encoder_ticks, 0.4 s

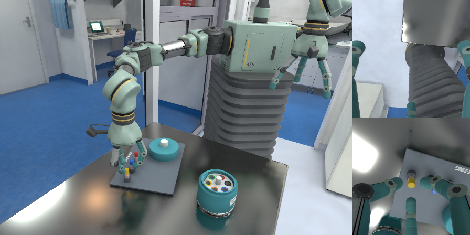R joints 75 64 -77 65 -129 105 -3, 503 -563 72, 0 0 -100, -87 50 0, 32, tips 0 -24 147, 21 12 147, -21 12 146. L joints 109 7 -85 88 -112 121 -48, 451 -43 308, 0 0 -100, 0 -100 0, 142, tips 0 82 147, 71 -41 147, -71 -41 147. Torso joints 424. Base. Camera 1069 -500 517, -88 13 -45, 12 99 5
2899,2779,1173,2791,584,3237,2019,32,0,-24,147,21,12,147,-21,12,146,3294,2123,1083,3044,769,3425,1499,142,0,82,147,71,-41,147,-71,-41,147,424,0,0,2048

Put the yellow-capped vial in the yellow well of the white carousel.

2878,2770,1175,2779,589,3216,2025,17,0,-15,147,13,7,146,-15,9,146,3294,2123,1083,3045,769,3425,1499,142,0,82,147,71,-41,147,-71,-41,147,424,0,0,2048
